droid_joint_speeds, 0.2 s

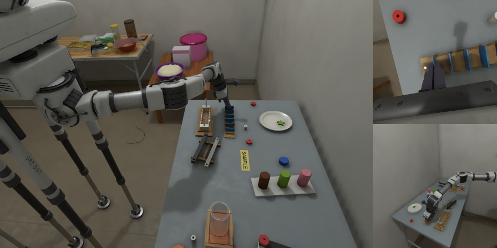R joints -19 92 -105 70 -104 72 81, 693 515 34, 34 7 -94, 22 -98 1, 1. Torso joints 623. Base. Camera 859 -423 736, -31 69 -65, 94 34 -9

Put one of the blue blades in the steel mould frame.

[0.00, 0.02, 0.01, 0.01, 0.01, 0.01, 0.00, 1.00, 0.000, 0.000, 0.000, 0.00]
